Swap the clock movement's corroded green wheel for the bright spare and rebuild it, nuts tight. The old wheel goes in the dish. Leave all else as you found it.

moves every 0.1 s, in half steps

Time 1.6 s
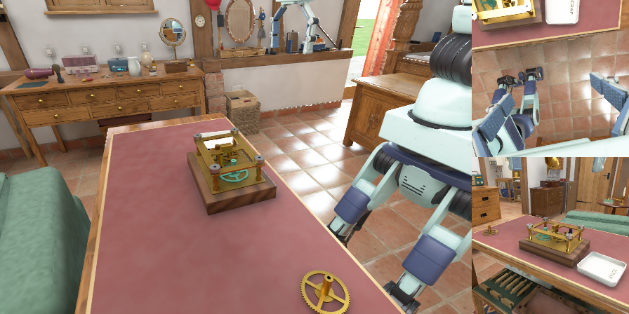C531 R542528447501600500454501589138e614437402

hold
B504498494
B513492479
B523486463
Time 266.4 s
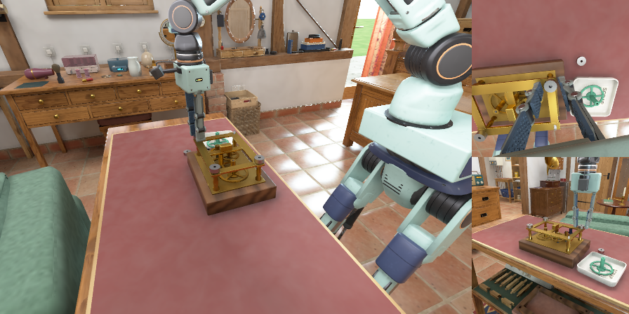C531 R474575410500600501441500581033e552464407

R500500500502382499500
R502500499499382498500
R503500501499384498500
R500502500499380498500
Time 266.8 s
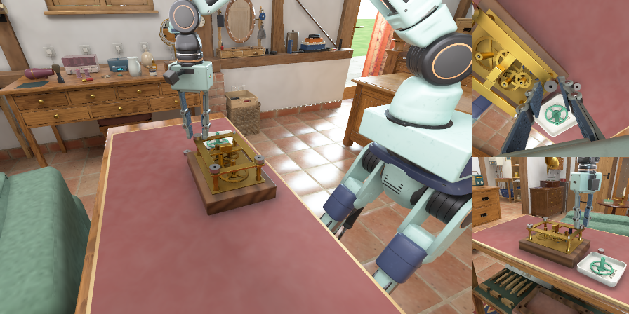C531 R474575410501600501401501517033e552464413

R500502500500380500500
R498500501500388500500
R500498500500410500500
R499500498500434500481
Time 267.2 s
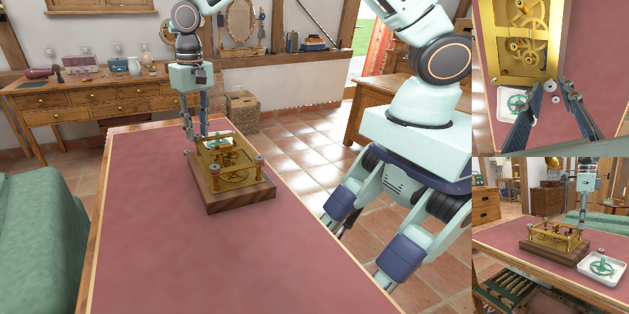C531 R474575410501600501427501431033e552466420

R502502499500462500500
R502502499500484500500
R500500500500494500500
hold
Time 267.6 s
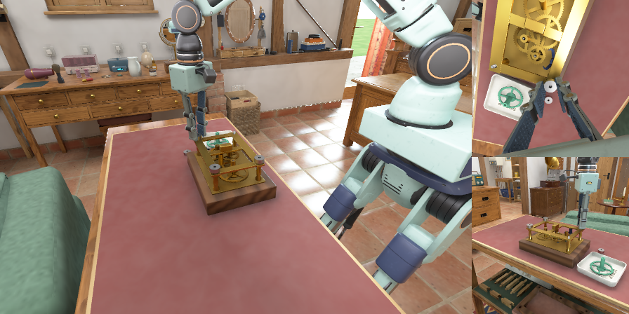C531 R474575410500600501442501419022e553466421

hold
R500500500500546500500
R500500500500592500500
R500500500500608500500
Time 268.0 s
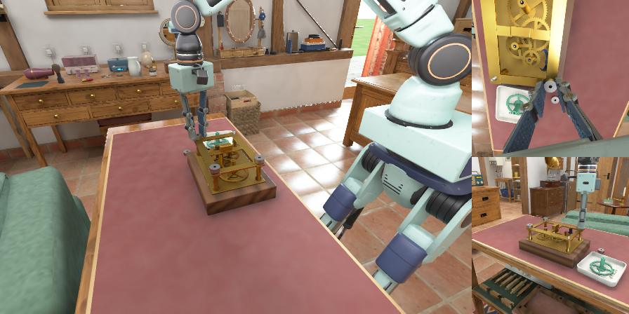C531 R474575410501600501418501443022e552466418

R500500500500608500500
R500500500501608502500
R500500500501608502500
R500500500500608500500
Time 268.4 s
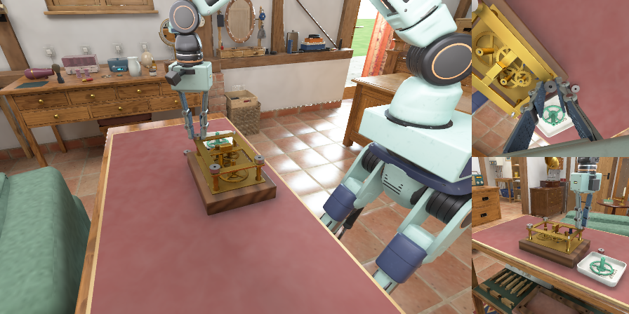C531 R474575410501600501401501510022e552464412

R500500500500608500500
R501500502501608502500
R501500502501608502500
R501500502500606500500
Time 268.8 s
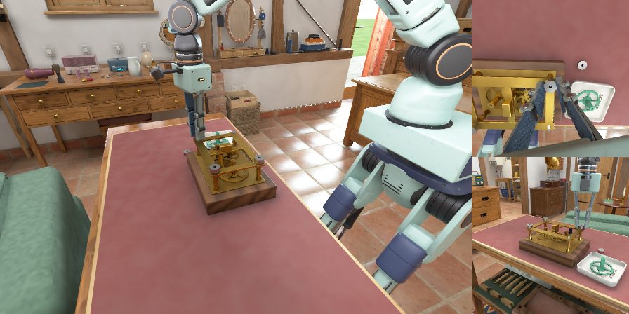C531 R474575410501600500449500586022e552464406

R500500500500606500500
R500500500500608500500
R500500500500608500500
R500500500500608500500
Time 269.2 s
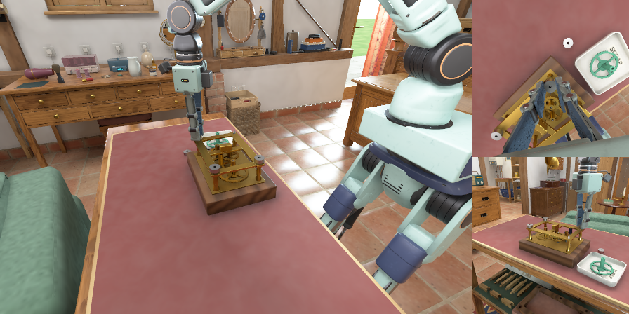C531 R474575411501600500527499596022e551464399

R500500500500608500500
R500500500500608500500
R500500500501608502500
R500500500501608502500
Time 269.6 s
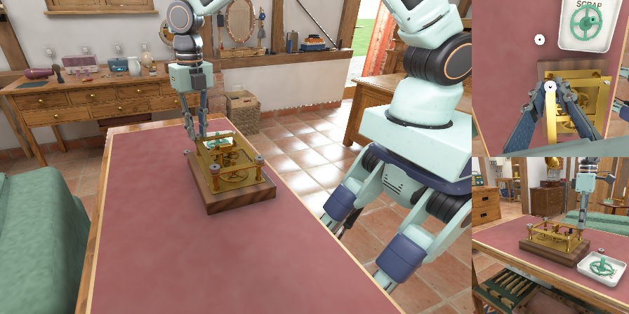C531 R474575411501600500589499546022e551465393

R500500500500608500500
R500500500500608500500
R500500500500604500500
R500500500500596500500
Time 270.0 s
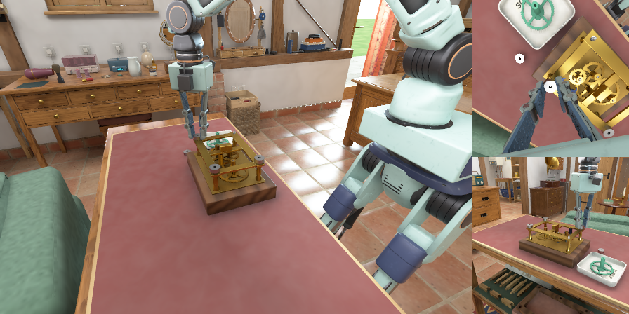C531 R474575411501600500597499476022e550467387

R500500500502586499500
R500500500502570499500
R500500500500554500500
R500500500501532502500
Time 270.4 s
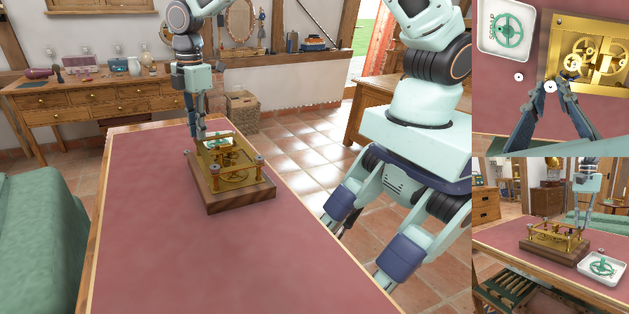C531 R474575411501600501568500426022e549469383

hold
hold
R498500501500502500511
hold
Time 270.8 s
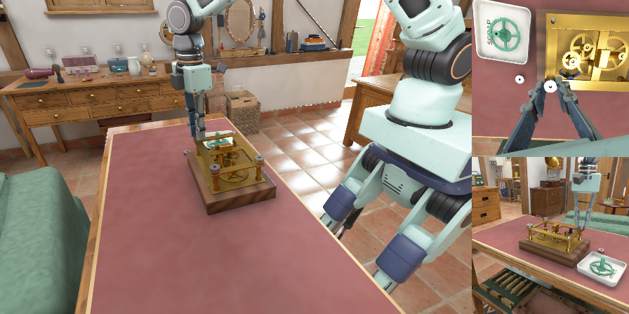C531 R474575411501600501561500421022e549469382

hold
hold
hold
R502494499
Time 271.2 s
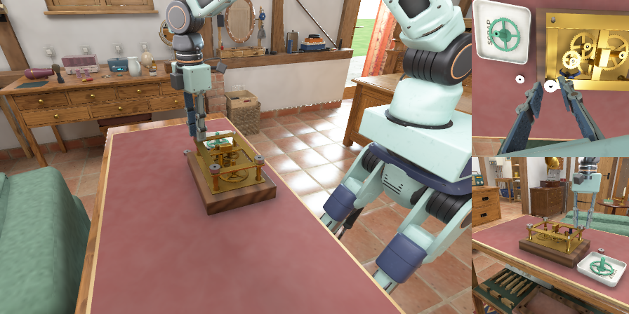C531 R474575411500600501560500420033e549469382

R500484500
R499472503
R496468506500496500500
R487478519500478500500
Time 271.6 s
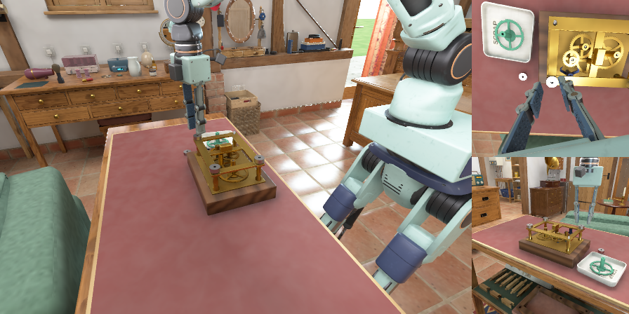C531 R473569412500600501563501422033e551467383

R475494536500456500500
R461508555502432499500
R455514565500414500500
R460524562499406498500
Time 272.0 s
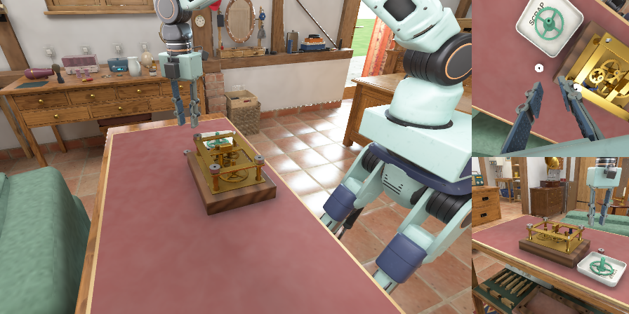C531 R465571424501600501594500467033e545473393

R468532550500404500500
R479540527500404500500
R490546511500404500500
R497550503501404502500
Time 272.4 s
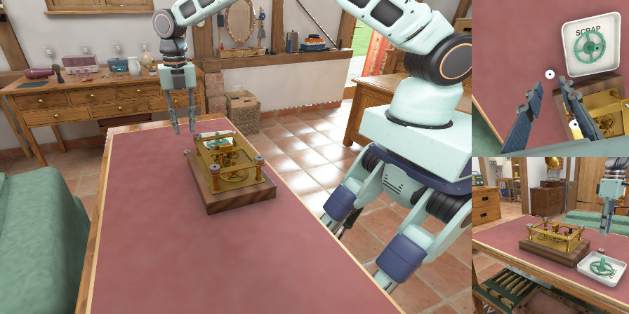C531 R461581429501600501593499537033e540480403

R500550500501402502500
R500544500500402500500
R500538500500406500500
R498528501500406500500
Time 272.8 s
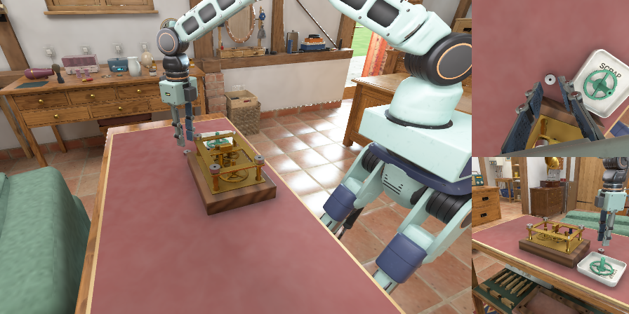C531 R461590429500600501544499590033e539482408

R500520500502410499500
R500512500500430500500
R502506499500456500500
R501502502500480500500
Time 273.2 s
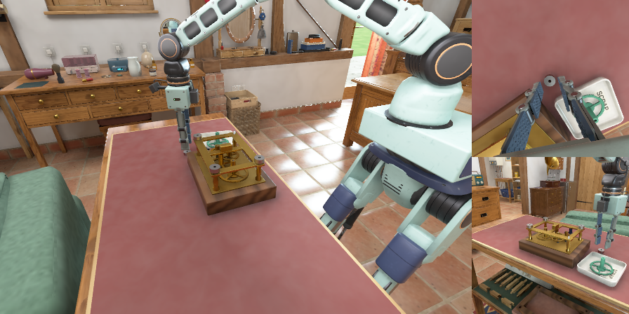C531 R461592429500600501499499600033e539483411

R500500500500494500500
hold
hold
R499508498500504500500
R499516498500506500500
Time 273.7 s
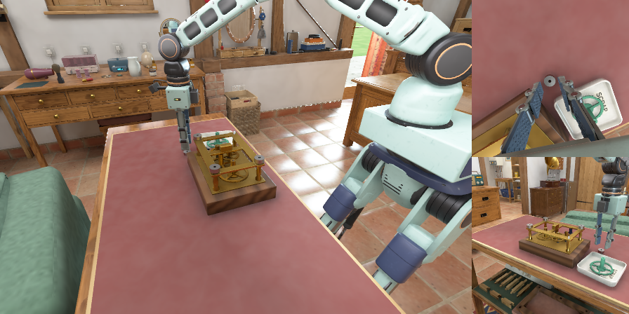C531 R461593429500600501499499600033e538483411

R499526498
R500528500500502500500
R500522500
R500514500500500500481
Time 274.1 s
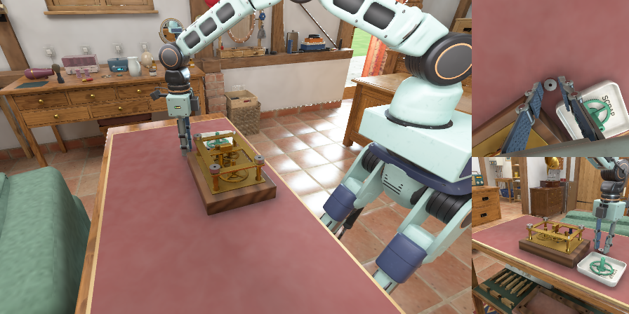C531 R461598429501600501501499600033e537486411

R500506500500498500500
R500500500500494500500
hold
hold
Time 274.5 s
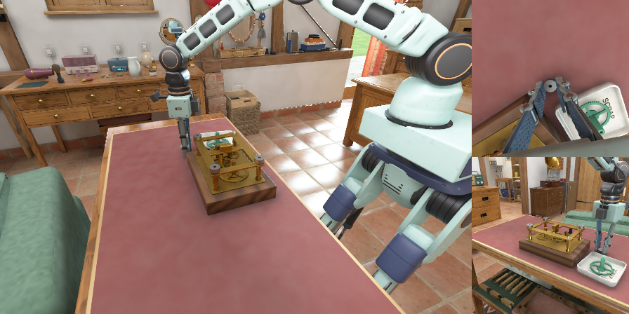C531 R461599429501600501498499600022e537487411

hold
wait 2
R500492500
R500480500
R502454499500494500500
